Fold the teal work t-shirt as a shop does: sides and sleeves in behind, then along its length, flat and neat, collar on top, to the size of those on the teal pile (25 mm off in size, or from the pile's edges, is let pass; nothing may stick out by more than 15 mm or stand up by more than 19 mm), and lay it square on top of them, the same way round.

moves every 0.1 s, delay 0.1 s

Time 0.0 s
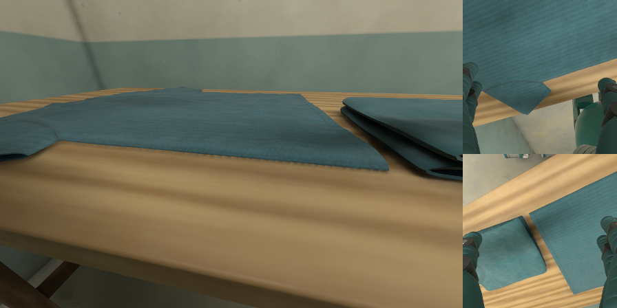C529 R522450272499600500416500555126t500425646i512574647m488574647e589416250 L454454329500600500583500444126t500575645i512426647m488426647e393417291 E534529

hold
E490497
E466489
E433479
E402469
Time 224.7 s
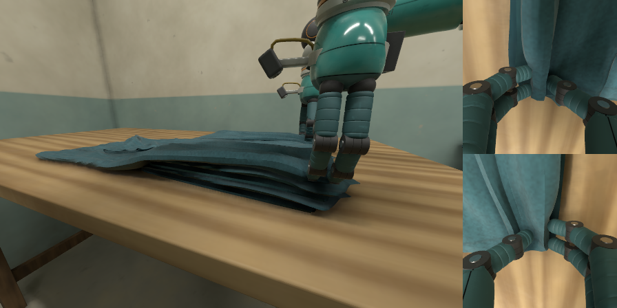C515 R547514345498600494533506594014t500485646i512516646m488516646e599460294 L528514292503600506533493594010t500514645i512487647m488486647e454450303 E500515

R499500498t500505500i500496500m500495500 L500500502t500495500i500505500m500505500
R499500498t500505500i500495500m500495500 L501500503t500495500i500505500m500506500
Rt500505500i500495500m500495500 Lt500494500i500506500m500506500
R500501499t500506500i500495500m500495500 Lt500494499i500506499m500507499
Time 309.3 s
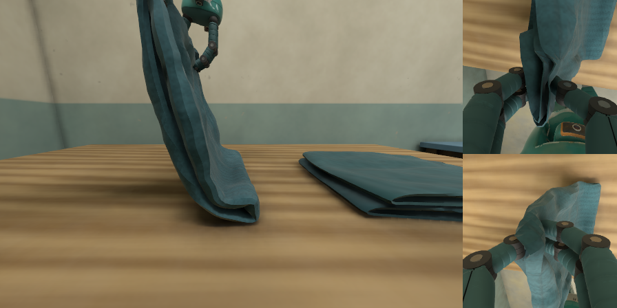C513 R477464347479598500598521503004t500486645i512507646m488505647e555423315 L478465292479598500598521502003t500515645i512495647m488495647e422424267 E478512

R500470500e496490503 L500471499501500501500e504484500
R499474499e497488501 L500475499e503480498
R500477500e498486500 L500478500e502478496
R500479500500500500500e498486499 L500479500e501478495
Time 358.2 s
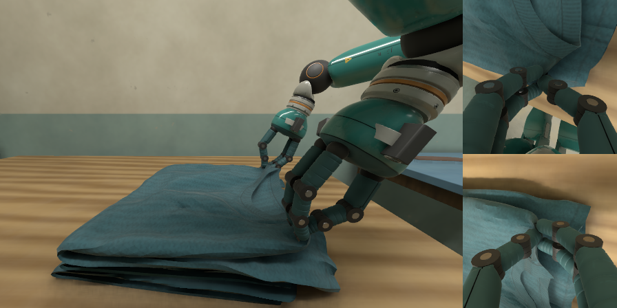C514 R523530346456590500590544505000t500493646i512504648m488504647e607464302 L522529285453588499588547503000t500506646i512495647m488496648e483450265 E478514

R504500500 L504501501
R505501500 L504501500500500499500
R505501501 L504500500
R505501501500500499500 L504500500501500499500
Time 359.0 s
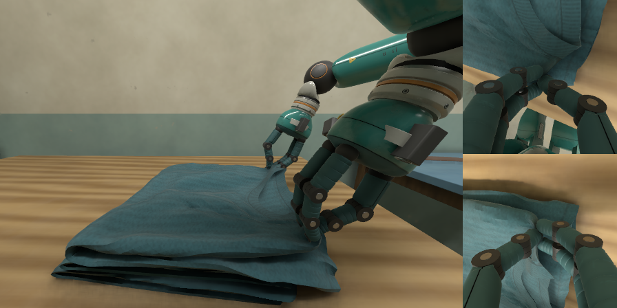C514 R526530347457590499590543504000t500493646i512504648m488504647e609463300 L525530286457590500590543504000t500506646i512495647m488496648e484451265 E478514

R506500501 L505501500500500498500
R506500501 L505500500
R505501501500500499500 L505500501500500499500
R505501500 L504500500500500499500
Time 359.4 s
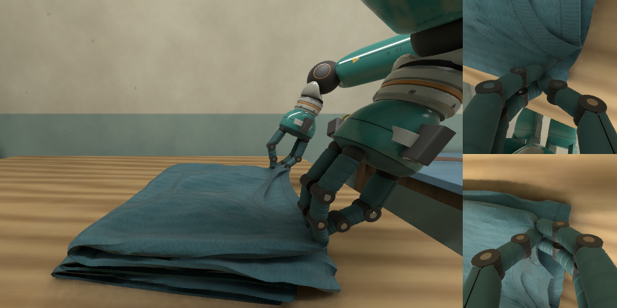C514 R529530347458591499591542504000t500493646i512504648m488504647e610463299 L528530286459591500591541505000t500506646i512495647m488496648e486451265 E478514

R504501500 L503500500500500499500
R503500500 L503500500500500499500
hold
hold
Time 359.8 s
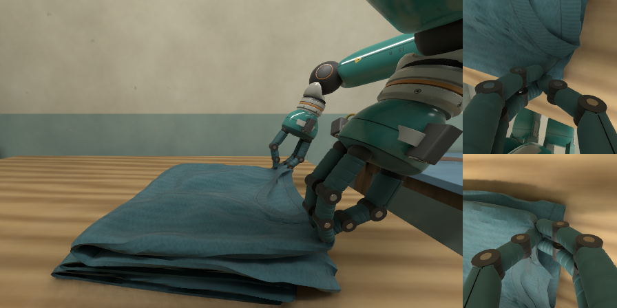C514 R531531347459591499591541504000t500493646i512504648m488504647e610462299 L530530286460592500591540505000t500506646i512495647m488496648e486452264 E478514

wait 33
R501501501501500499500 L501501501
R502501501 L502502502500501501500
R502502502 L502502502
R502502502 L502502502
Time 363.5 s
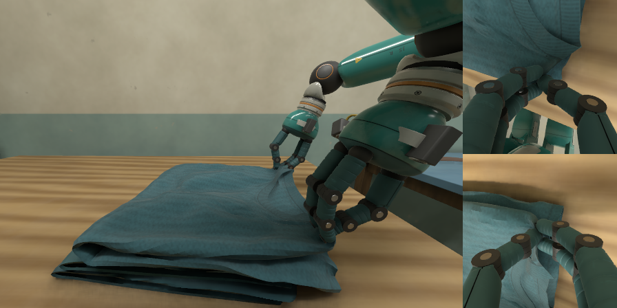C514 R531531347459591500591540504000t500493646i512504648m488504647e610462299 L530531286459591500591541504000t500506646i512495647m488496648e487452264 E478514

R501503502 L501503503
R501503502 L501503502
R501504502 L501503501
R501504502 L501504501
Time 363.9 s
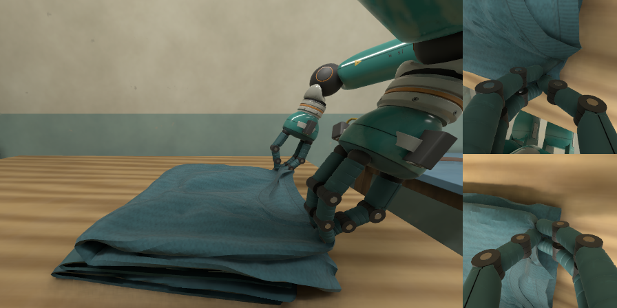C514 R532532348459591500591540504000t500493646i512504648m488504647e610463299 L531532287459591500591541504000t500506646i512495647m488496648e488454264 E478514

R501504501 L500504501
R500503500 L500503501
L500502501
hold
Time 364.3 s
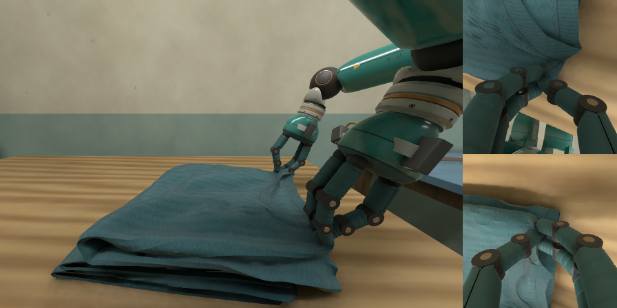C514 R532533348459591500591540504000t500493646i512504648m488504647e610464299 L531533287459591500591541504000t500506646i512495647m488496648e489455264 E478514

hold
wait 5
Rt500516492i500485493m500489495 L500500499t500484492i500512494m500514493
R501500501t500502496i500500497m500502498 Lt500498497i500499498m500500497
R502499501500500499500t500481500i500521500m500522501 L502499500499499499500t500520500i500481500m500479500
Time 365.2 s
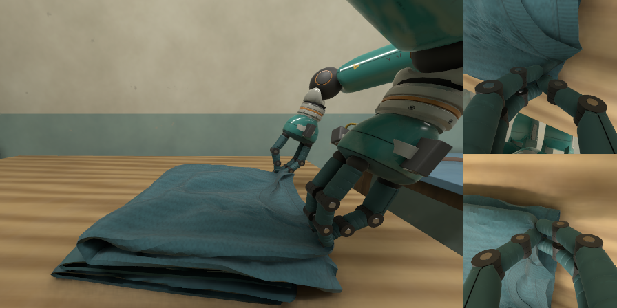C514 R532534348459591500591540504000t500492646i512504648m488504647e610464299 L531534287459591500591541504000t500506646i512495647m488496648e489455264 E478514

R503499500500500498500t500475500i500528499m500530500 L503499500499499497500t500528500i500474500m500473499
R504499500500500497500t500470500i500526500 L504499499500500496500t500526501i500470500m500475500
R505498500500500496500t500482499i500519499m500518499 L505498500500500496500t500519499m500480499
R506497500500500495500e497494502 L506497500500500495500t500509499
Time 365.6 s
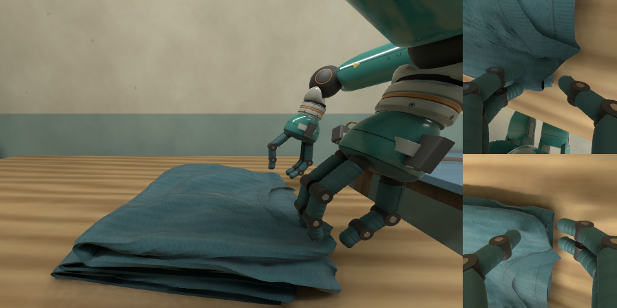C514 R534533349463593500593537504047t500466646i512530647m488531647e610463299 L532533287463593500593537504044t500532646i512469647m488471647e488455264 E478514

R506496500500500494500 L507496500500500494500i500496500
R506493500500500493500 L506494501500500493500
R506491499499500492500 L506492501500500493500
R504489500500500492500 L504489501500500493500e490488503
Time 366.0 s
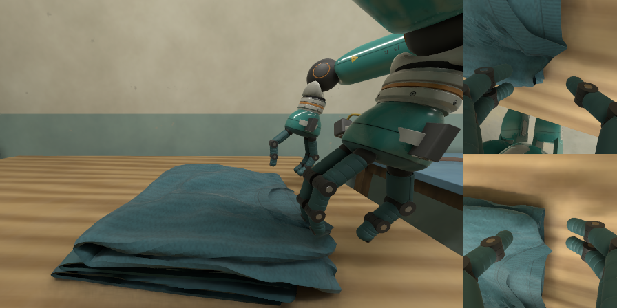C514 R537531349472596500596528504059t500461645i512537647m488537646e609461300 L535531288472596500596528504059t500538645i512462647m488462647e485453265 E478514

R503488500500500493500 L503488501500500493500
R502488499500500494500 L501488501500500494500
R500488500500500495500 L500488501500500495500
R498487500500500495500 L499487501500500495500
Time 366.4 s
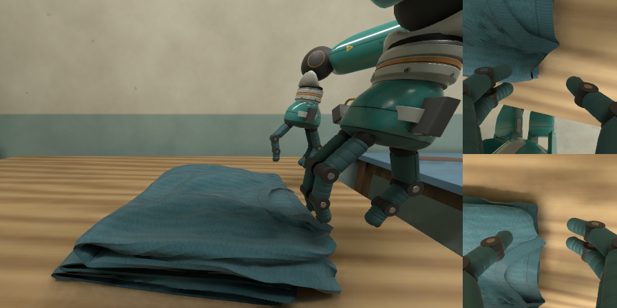C514 R538526348481598500598518504060t500461645i512537647m488537646e607459301 L537526288481598500598519504059t500538645i512462647m488462647e480448267 E478514

R498487500500500495500 L498488501500500495500
R497488499500500496500 L497488501500500496500
R496489499500500497500 L496488501500500497500
R496490499500500497500 L496490501499500497500
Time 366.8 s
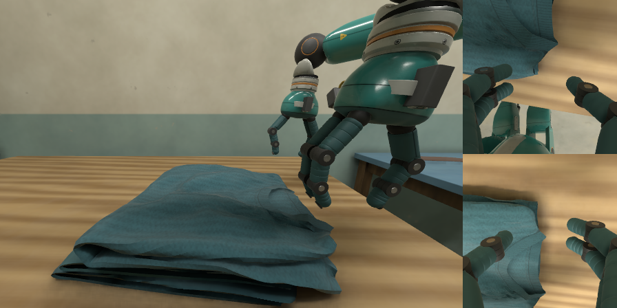C514 R537521348488599500599512504060t500461645i512537647m488538646e605458303 L536521288488599500599512505059t500538645i512462647m488462647e474444268 E478514

R495490500 L496491501
R495491500500500498500 L496492501500500499500
R496492499 L496492501500500499500
R496494499 L496494501
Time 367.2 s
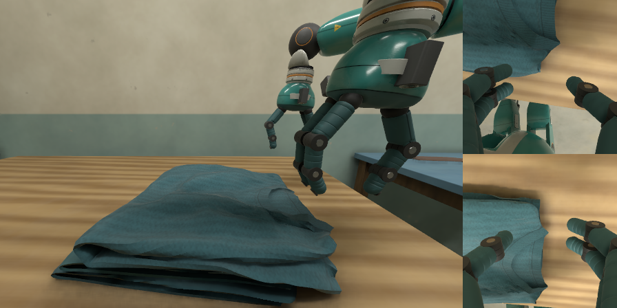C514 R535516348491600500600509504060t500461645i512537647m488538646e602457305 L534517289491600500599509504059t500538645i512462647m488462647e470442269 E478514

R497496500 L497496501
L498498500
hold
hold
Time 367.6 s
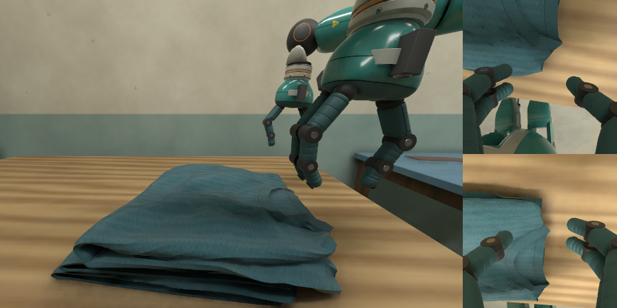C514 R534515348491600500600509504060t500461645i512537647m488538646e601457305 L533515289491600500600509504059t500538645i512462647m488462647e468441269 E478514

hold
B501501500
B502505500
B504510500
B506515500
B508520499
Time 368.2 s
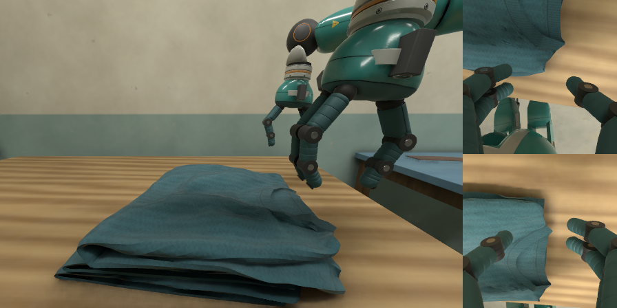C515 R534515348491600500600509504060t500461645i512537647m488538646e601457305 L533515289491600500599509504059t500538645i512462647m488462647e468441269 E478514

B509524499
B511528500
B512531500
B513533499
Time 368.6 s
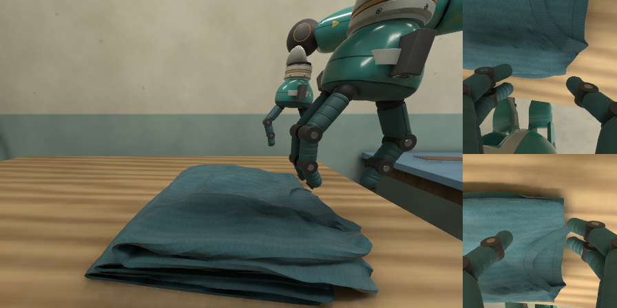C514 R534515348491600500600509504060t500461645i512537647m488538646e601457305 L533515289491600500599509504059t500538645i512462647m488462647e468441269 E478514

B514535499
B514536499
B514536499
B514536499
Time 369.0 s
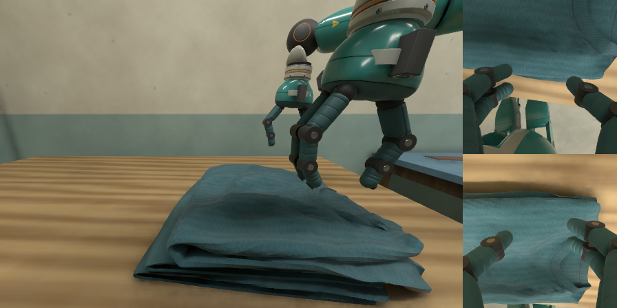C515 R534515348491600500600509504060t500461645i512537647m488538646e601457305 L533515289491600500599509504059t500538645i512462647m488462647e468441269 E478514

B514535500
B514534500
B512531499
B511528499
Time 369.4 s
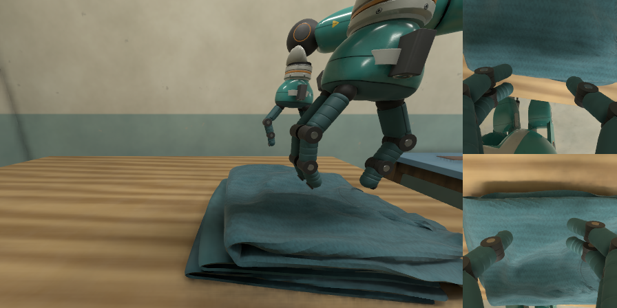C514 R534515348491600500600509504060t500461645i512537647m488538646e601457305 L533515289491600500600509504059t500538645i512462647m488462647e468441269 E478514

B510524500
B508520500
B506515500
B504511500
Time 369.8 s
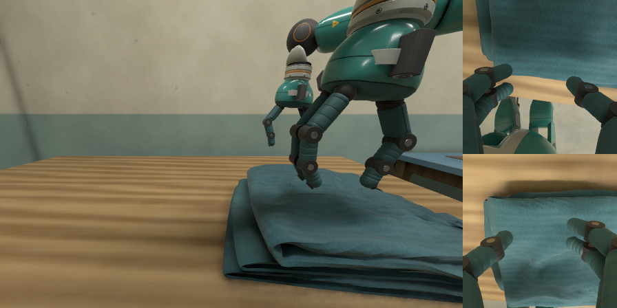C515 R534515348491600500600509504060t500461645i512537647m488538646e602457305 L533515289491600500600509504059t500538645i512462647m488462647e469441269 E478514

B502505500
hold
hold
hold
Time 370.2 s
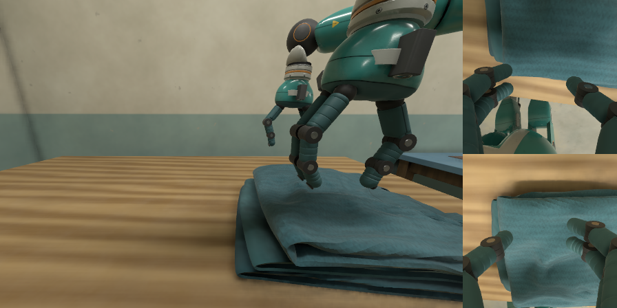C514 R534515348491600500600509504060t500461645i512537647m488538646e601457305 L533515289491600500600509504059t500538645i512462647m488462647e469441269 E478514

hold
hold
E494507
E481523
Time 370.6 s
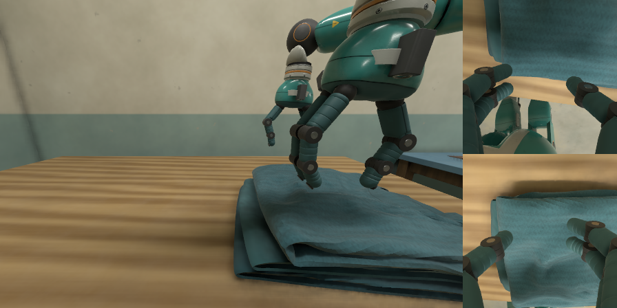C514 R534515348491600500600509504060t500461645i512537647m488538646e601457305 L533515289491600500600509504059t500538645i512462647m488462647e468441269 E478514

E469539
E467541
hold
hold
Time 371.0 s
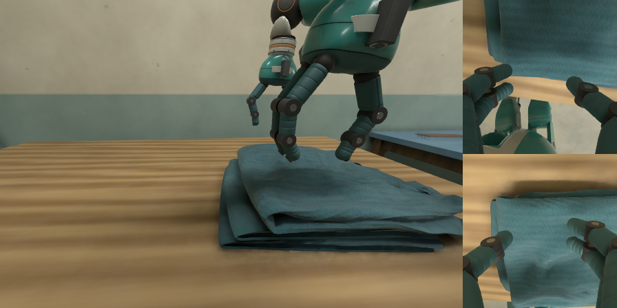C522 R522512351491600499599509514060t500461645i512537647m488538646e592453315 L526512292491600499599509514059t500538645i512462647m488462647e464437266 E472521

hold
hold
hold
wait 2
R497500499500500499500t500505500i500495500m500495500 L497500500500500498500t500495500i500505500m500505500
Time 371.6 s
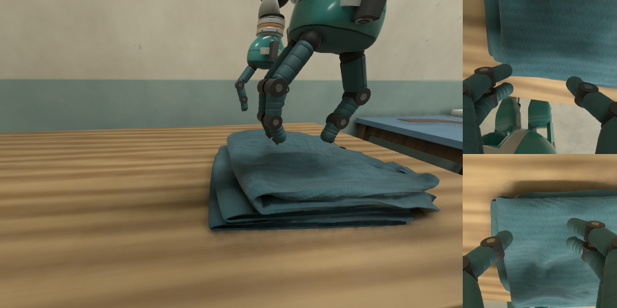C524 R516510352491600499598509518060t500461645i512537647m488538646e589452319 L523510294491600498598509518059t500538645i512462647m488462647e462436264 E470524

R493500498501500497500 L494500499500500497500
R490500498501500495500i500495500m500495500 L491500499501500496500t500495500i500505500m500505500
R489500497501500494500t500505500i500495500m500495500 L489501500501500495500t500495500i500505500m500505500
R487501496501500494500i500496500m500496500 L487502500501500493500t500499500i500502500m500501500
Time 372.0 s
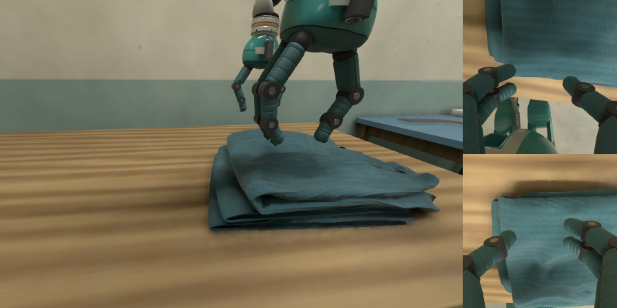C524 R514510351495600500598505518051t500465645i512533647m488533647e585452321 L521510293495600499598505518050t500534645i512466647m488466647e457435265 E470524

R486502496501500493500t500504500 L486502499501500492500t500494499i500505499m500505499
R485503496501500492500 L485502499501500492500t500498500i500502500m500502500
R484503496501499492500t500504499i500496499m500496499 L485503499501500492500t500492499i500506499m500506499
R485504496501499491500t500501500i500499500m500499500 L486505499501500492500t500501500i500501500m500501500
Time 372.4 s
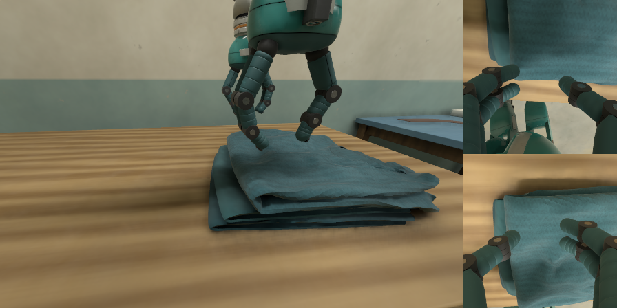C524 R508511349506600501598494518043t500469645i512530647m488530647e576454324 L515511293506600501598494518042t500529645i512471646m488470646e445436265 E470524

R485505496501500491500 L486506500501500491500
R487507496501500492500t500499501 L487507500501500491500
R489508496502500492500 L489507500501500492500i500499500
R491508497502500493500 L492508500501500493500i500499500
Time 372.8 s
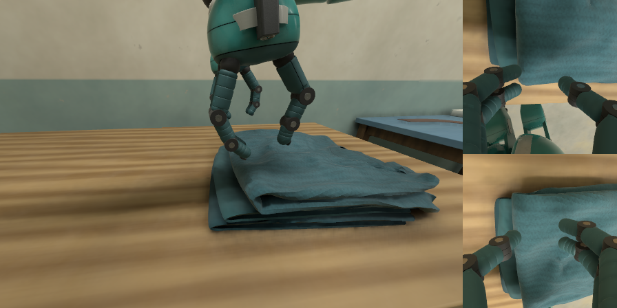C524 R502513348519598503596481519041t500470645i512529647m488529646e564455327 L509513293520598503596480518040t500530645i512472646m488472646e431439263 E470524

R493508497501500494500 L494509500501500494500
R495508498501500495500 L495508500500500495500
R497507498500500496500 L497506500500500496500
R499504499500500498500 L499504499
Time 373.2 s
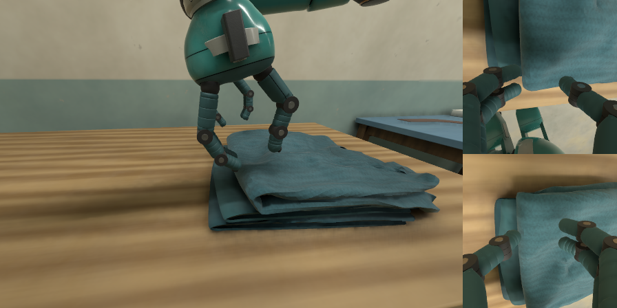C524 R499517346528596505594471518042t500470646i512529647m488529646e556457328 L507517293529596504594471518041t500530645i512471646m488472646e423444262 E470524

hold
R500500500
hold
hold
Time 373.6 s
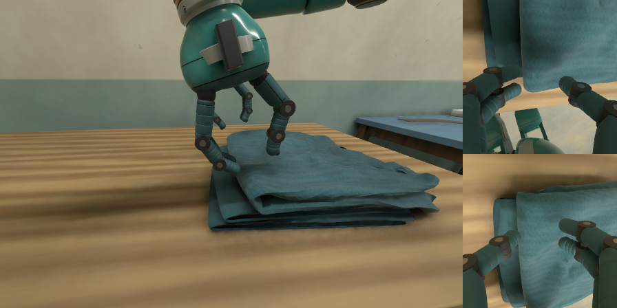C524 R499518346530595505594469518042t500470646i512529647m488529646e554457328 L506518293530595505593469518041t500530645i512471646m488472646e422445261 E470524

R499502500500500499500 L499502500500500499500
R499504500500500498500 L499504500
R499506500500500498500 L499506500500500498500
R498507500500500497500 L500507499501500497500
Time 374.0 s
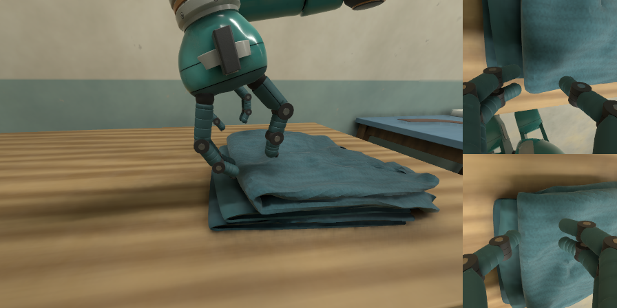C524 R499519346531595505593468518042t500470646i512529647m488529646e553458328 L506519293531595505593469518041t500530645i512471646m488472646e422446261 E470524

R498508500501500497500 L499508499501500497500
R498509500501500497500 L499509498500500497500
R498511499500500496500e489502500 L500511498500500497500
R498511500500500496500e489499499 L500512499501500497500
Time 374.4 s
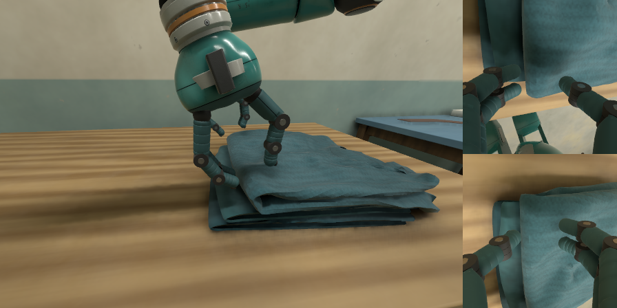C524 R498522346535593506592464518042t500470646i512529647m488529646e550460328 L506522293535593505592464518041t500530645i512471646m488472646e419449261 E470524

R498510500501500497500e491498499 L500511499
R499510500501500498500e494498499 L500510499500500498500
R500511500500500498500 L501511499500500498500
R499508500 L500508500
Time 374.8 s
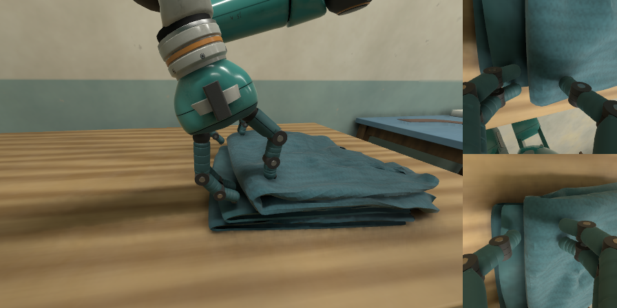C524 R498528346541591506590459517042t500470646i512529647m488529646e546460328 L506528292539592506590461518041t500530645i512471646m488472646e418453261 E470524

R500507500500500499500 L500507499500500499500
R501504500 L501505500
R500502500
R500501500 L500501500
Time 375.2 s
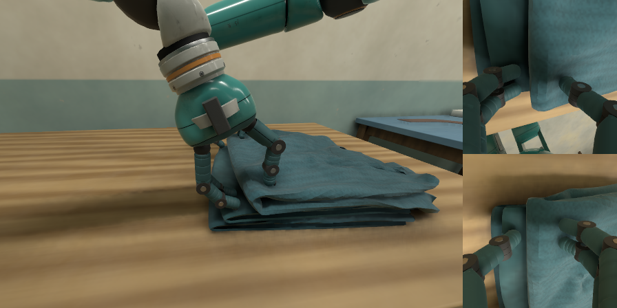C524 R498530346542591506589458517042t500470646i512529647m488529646e545461328 L506530292540591506590459518041t500530645i512471646m488472646e417455261 E470524

hold
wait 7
R500500500500500499500t500505500i500495500m500495500 L501500500500501499500t500496500i500504500m500504500
R501499500
R501499500501499498500t500505500i500495500m500495500 L501500500500500498500i500504500m500504500
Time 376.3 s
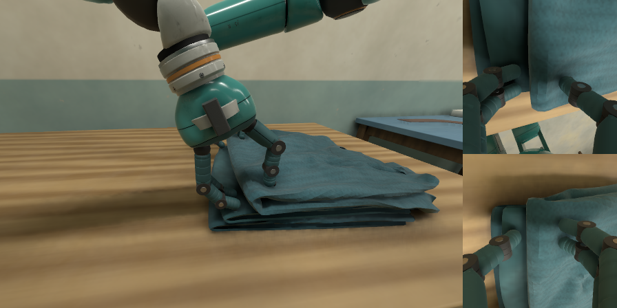C524 R498530346542591506589458517041t500470646i512529647m488529646e544461327 L506530292540591506590459518041t500530645i512471646m488472646e417456261 E470524

Rt500505500i500495500m500495500 Lt500496500i500504500m500504500
R501500500500500499500t500505500i500495500m500495500 L501500500501500499500i500504500m500504500
R502500501500500499500t500505500i500495500m500495500 L502499500501500498500t500496500i500504500m500504500
R502501500501500498500t500505500i500495500m500495500 L502500500t500496500i500504500m500504500
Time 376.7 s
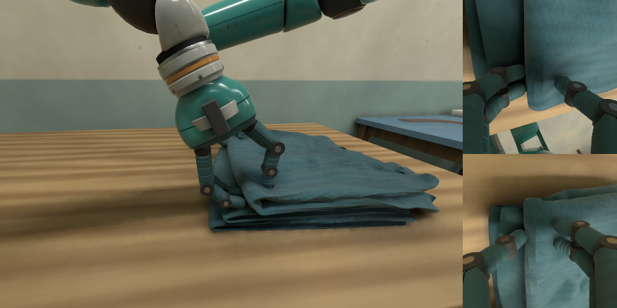C524 R498530346544590507588456518027t500478646i512522647m488522647e544461327 L507530292542590507589457517030t500525645i512477646m488477646e416456261 E470524

R501501500t500505500i500495500m500495500 L502501500500500498500i500504500m500504500
R501500500500500499500t500505500i500495500m500495500 L502501500t500496500i500504500m500504500
R502500501500500499500t500505500i500494500m500495500 L502500500500500498500i500504500m500504500
R502501500500500499500t500505500i500494500m500495500 L502501500t500496500i500504500m500504500
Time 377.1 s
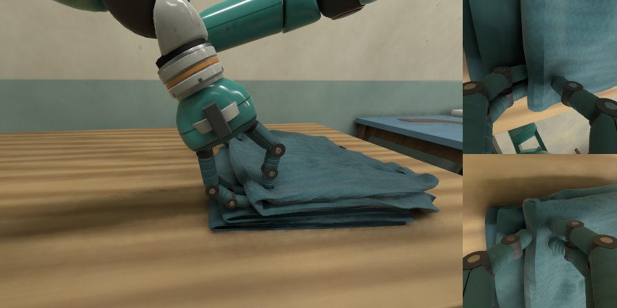C524 R499530346546589508587454517016t500483646i512517647m488516647e543461327 L508531292545589507588455517022t500521645i512481646m488482646e416457260 E470524

R502502500500500498500t500506500i500494500m500495500 L502501500500500498500i500504500m500504500
Rt500506500i500494500m500495500 L502501500501500498500t500496500i500504500m500504500
R501501501500500499500t500506499i500493499m500494499 L502501500501500498500t500496500i500505500m500504500
R501501500t500507499i500492499m500493499 Li500505500m500504500
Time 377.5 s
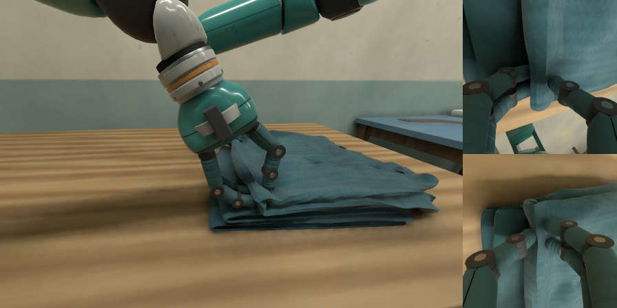C524 R500531346548588508586452517007t500488646i512512648m488512647e543462327 L509531292547588507586452517014t500517645i512485646m488486646e415459260 E470524

R501501500t500502499i500492499m500493499 Lt500496500i500505500m500504500
Ri500496499m500492499 Lt500495500i500505500m500505500
Ri500497498m500491498 Li500506500m500505500
Rm500491498 Lt500494500i500506500m500506500
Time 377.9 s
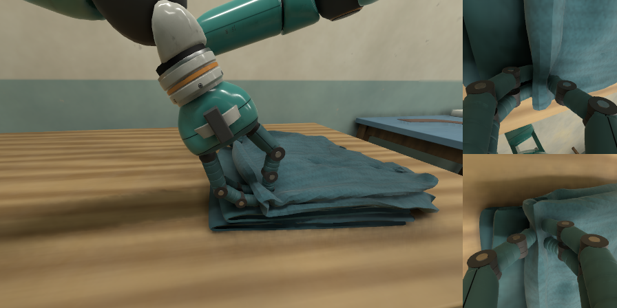C524 R500531347548587508586451517005t500487647i512509649m488510648e543462327 L509531292548587508586451516008t500515646i512489647m488489647e415459260 E470524

Rt500506498i500494498m500495498 Lt500498499i500507499m500506499
Rt500511496i500490497m500492496 Li500508499m500507499
Rt500516493i500486495m500488494 Li500509498m500508499
Rt500517492i500486494m500486493 Lm500508499
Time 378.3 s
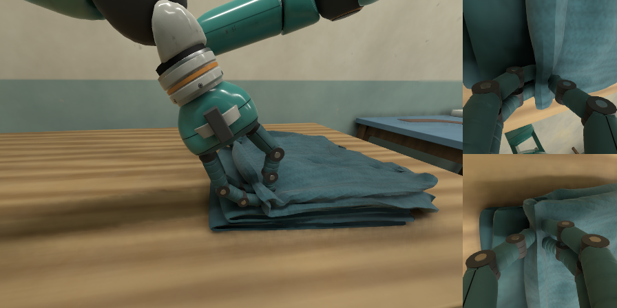C524 R500531347548587508586451517004t500487647i512509648m488509648e543462327 L509531292548587508586451516007t500516647i512492648m488492648e415459260 E470524

Lt500493498i500505498m500504498
Lt500487495i500508496m500507496
Lt500482493i500512494m500511494
R500498500 L500499501t500481492i500513494m500512494
R500496500e499492500 L500497501499500500500
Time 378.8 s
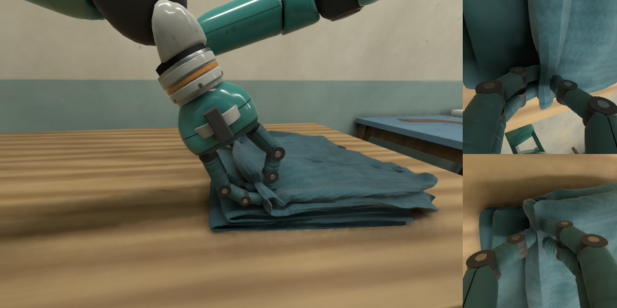C524 R500531347548587508586451517003t500488647i512508648m488509648e543462327 L509531292548587508586451516005t500517647i512495648m488494647e415459260 E470524

R499495500e498488499 L500495500
R499495500e498491499 L500494500
R499494500 L500494500
R500495500 L499495500
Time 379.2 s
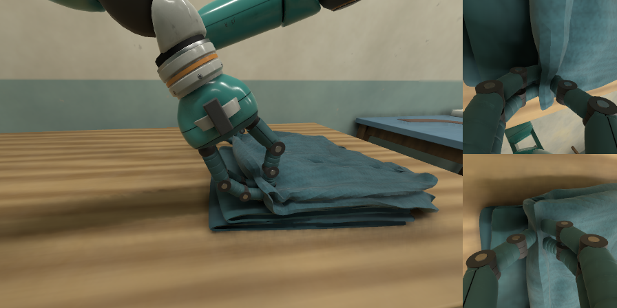C524 R500529347548587508586451517003t500488647i512508648m488509648e542458327 L509529293548587507586451517004t500517647i512495647m488495647e415458260 E470524

R499495500 L499495500
R499496500 L500496500
L500498500
R500499500
